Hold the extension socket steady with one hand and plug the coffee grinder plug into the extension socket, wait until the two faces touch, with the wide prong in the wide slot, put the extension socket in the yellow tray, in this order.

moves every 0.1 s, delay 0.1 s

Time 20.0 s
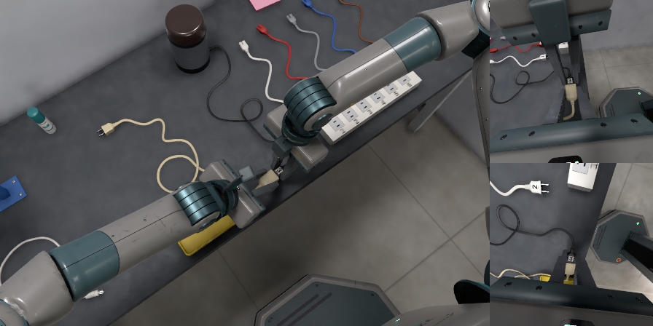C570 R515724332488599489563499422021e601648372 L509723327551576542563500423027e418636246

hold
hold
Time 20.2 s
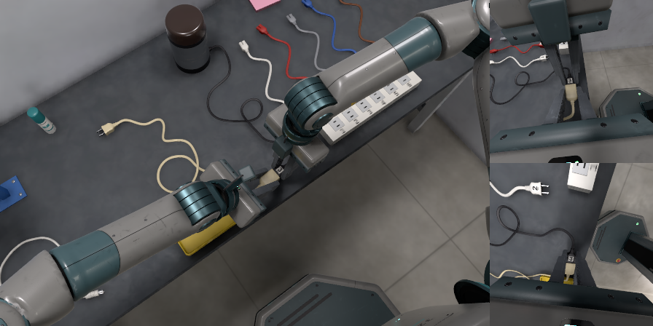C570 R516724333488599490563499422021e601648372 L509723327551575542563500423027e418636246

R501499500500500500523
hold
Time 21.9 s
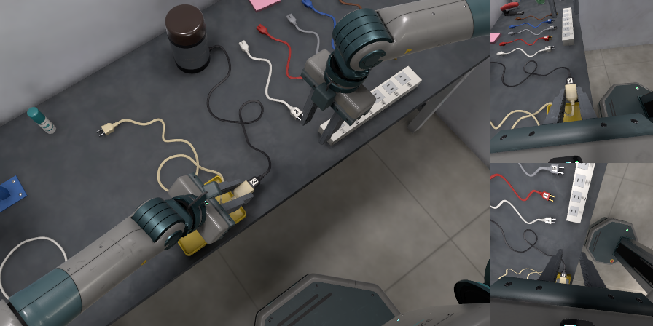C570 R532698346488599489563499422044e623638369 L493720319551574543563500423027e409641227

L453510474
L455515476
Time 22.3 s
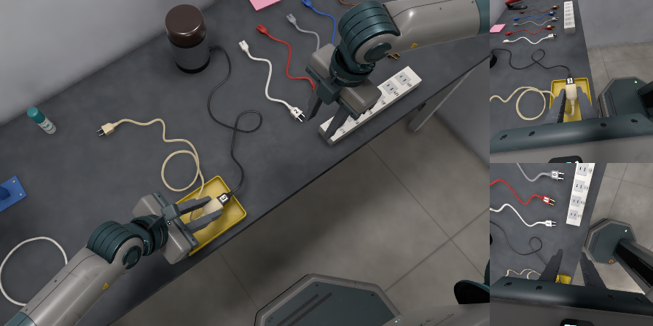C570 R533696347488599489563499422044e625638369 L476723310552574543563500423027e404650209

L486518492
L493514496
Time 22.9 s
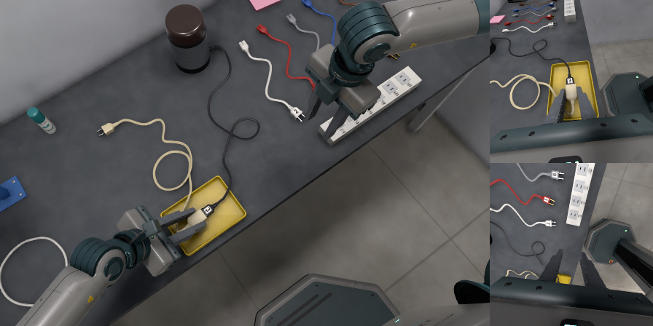C570 R533697347489599490563499422044e624638369 L469731307552573543563501423027e402656203

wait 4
R502499499
hold
hold
hold
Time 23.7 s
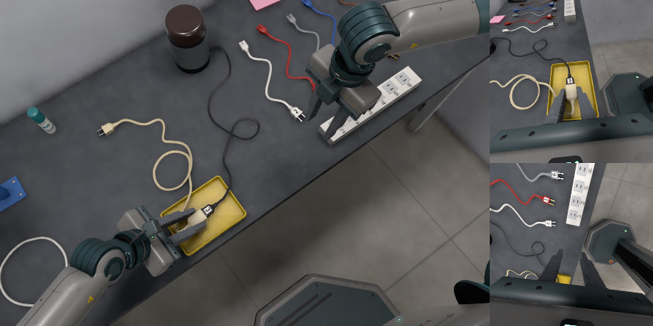C570 R534697347489599490563499422044e625638368 L469731307552573543563500423027e402656202

L501500499500500500521
hold
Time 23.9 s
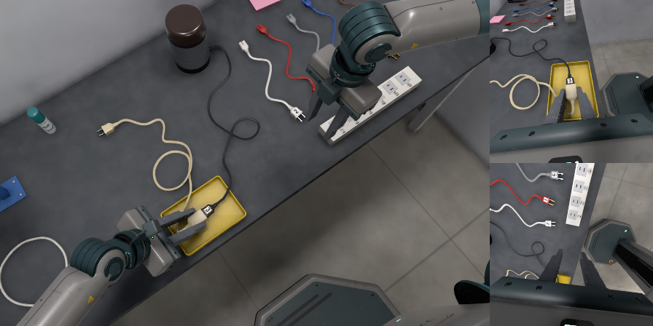C570 R534696347489599490563499422044e625638368 L469731307552573543563500423027e402656202

hold
hold
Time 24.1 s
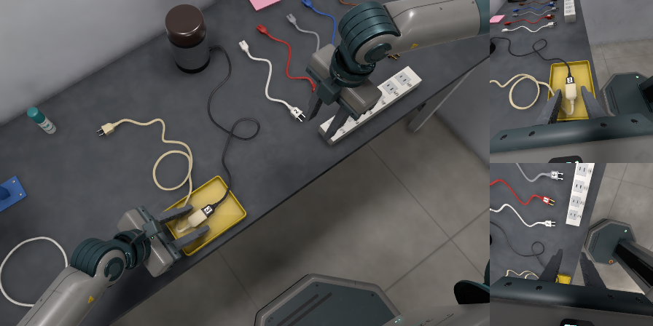C570 R534697347489599490563499422044e625638368 L469731307552573543563500423048e402656202

L500497499
L498490497
L495479495
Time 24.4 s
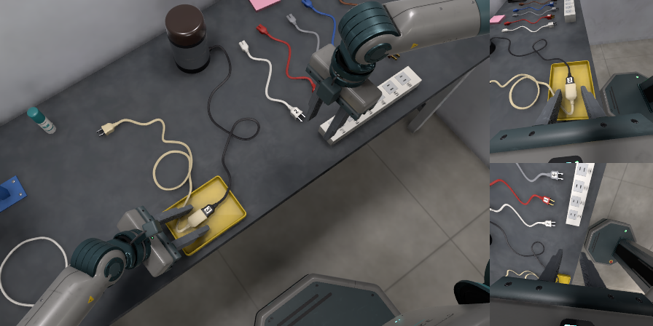C570 R534696347489599490563499422044e625638368 L469731307552573543563500423048e402656202

L493466493e501487486
L493455493e502482485
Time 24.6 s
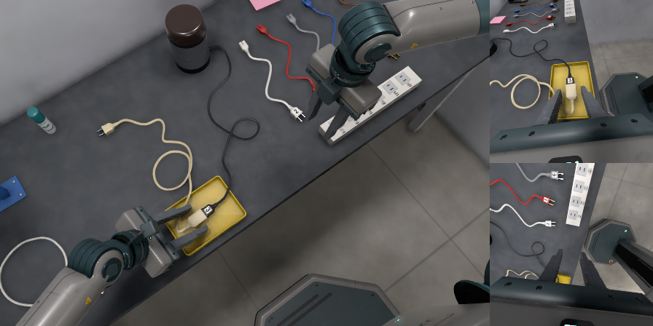C570 R534697347489599490563499422044e625638368 L468729306552573543564500423048e402656201

L493448493e503480486
L495447495e503481489
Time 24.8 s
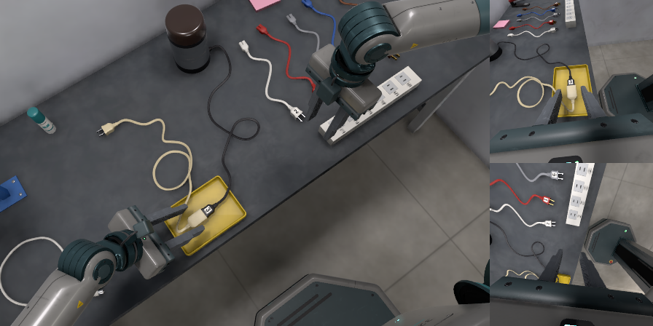C570 R534697347489599490563499422044e625638368 L467722305552573543564501423048e403653198

L497456496e503484493
L499468497
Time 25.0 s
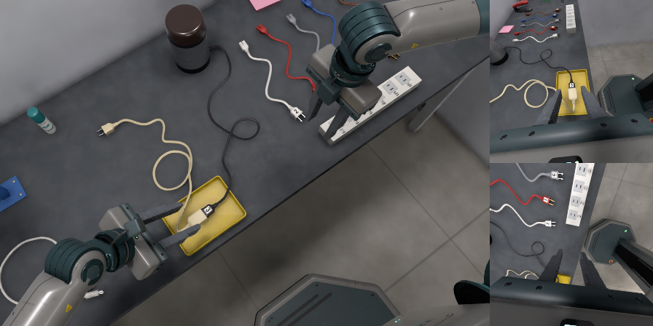C570 R534696347489599490563499422044e625638368 L466712304552573544564501423048e403649195

L500481498
hold
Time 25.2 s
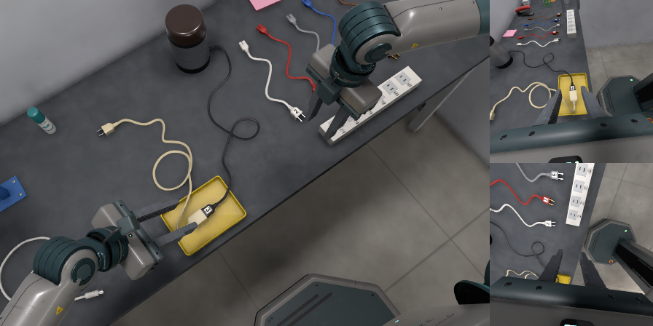C570 R534696347489599490563499422044e625638368 L465706303552573543564500423048e403647194

hold
hold
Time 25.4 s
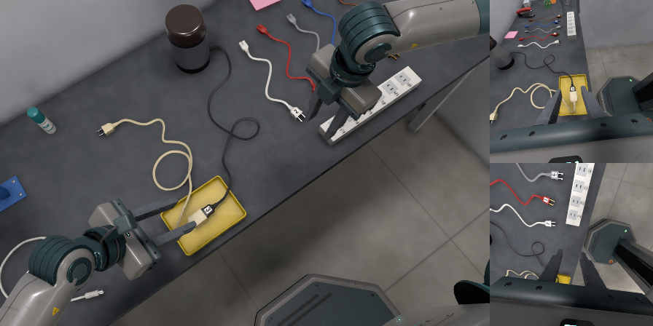C570 R534697347489599490563499422044e625638368 L465704303552573543564500423048e404646194

hold
hold
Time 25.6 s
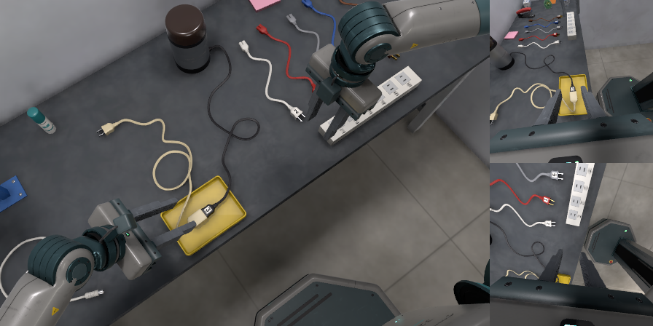C570 R534696347489599490563499422044e625638368 L465704303552573543564500423048e404646194

hold
hold
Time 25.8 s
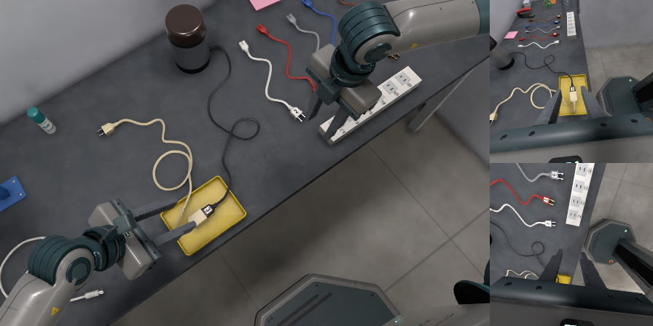C570 R534696347489599490563499422044e625638368 L465704303552573543563500423048e404646194

hold
hold
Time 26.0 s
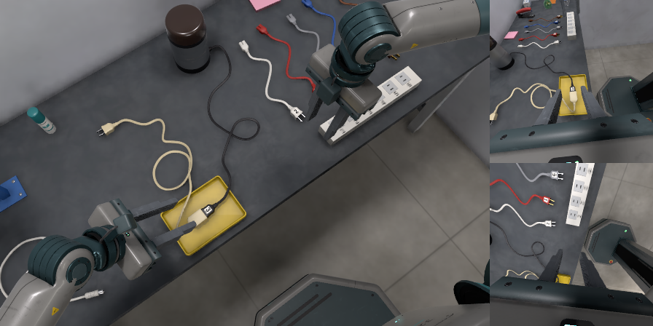C570 R534696347489599490563499422044e625638368 L465704303552573543563500423048e404646194

hold
hold
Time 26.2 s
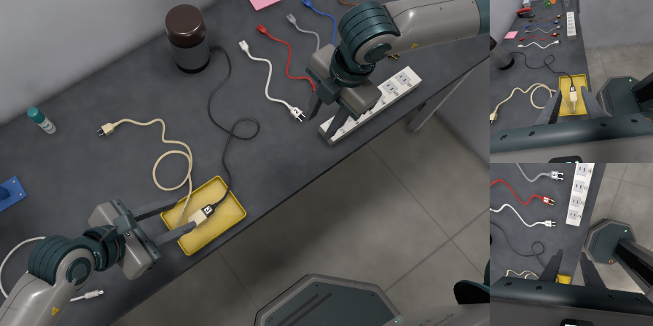C570 R534696347489599490563499422044e625638368 L465704303552573543563500423048e404646194

hold
hold
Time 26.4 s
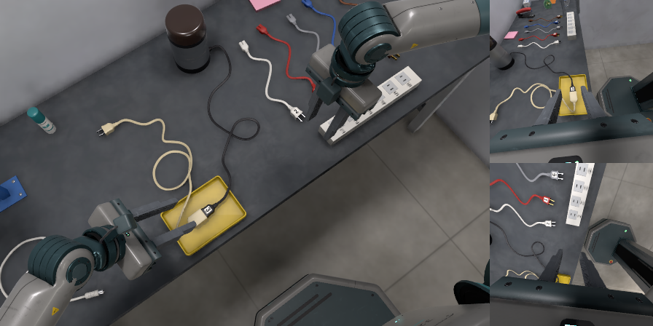C570 R534696347489599490563499422044e625638368 L465704303552573543563500423048e404646194

hold
hold
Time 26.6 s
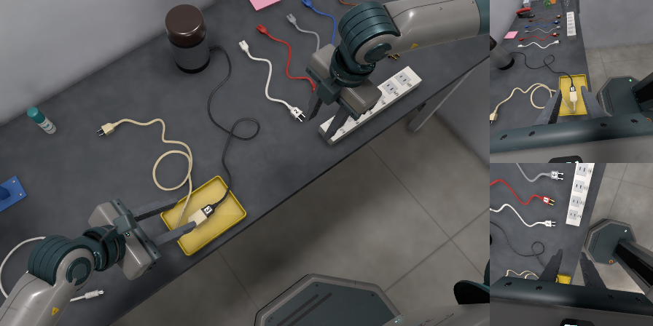C570 R534696347489599490563499422044e625638368 L465704303552573543563500423048e404646194

hold
hold
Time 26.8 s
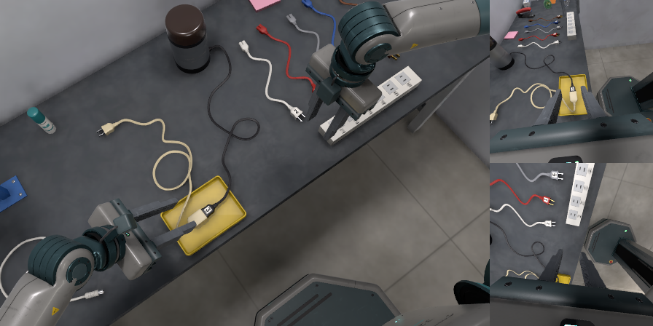C570 R534696347489599490563499422044e625638368 L465704303552573543563500423048e404646194

done
